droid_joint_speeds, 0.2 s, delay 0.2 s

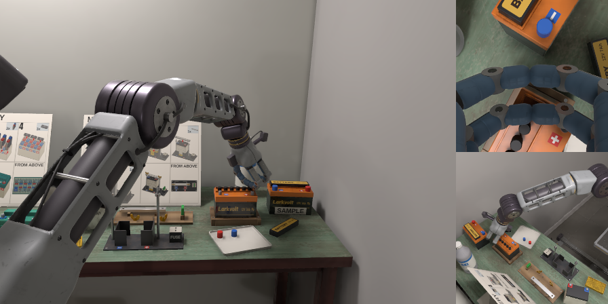R joints -61 47 55 -17 55 129, 764 681 99, 39 23 -89, 49 -87 -1, 0, tips 18 -8 130, 18 5 130, -18 6 126, -18 -7 126. Torso joints 213. Camera 565 -302 454, 11 96 -25, 99 -10 4

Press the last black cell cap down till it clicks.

[0.01, -0.06, -0.21, 0.06, 0.27, -0.13, 0.94, 0.000, -0.049, 0.007, 0.000, 0.059, 0.009, 0.000, 0.054, 0.007, 0.000, -0.053, 0.012, 0.000]
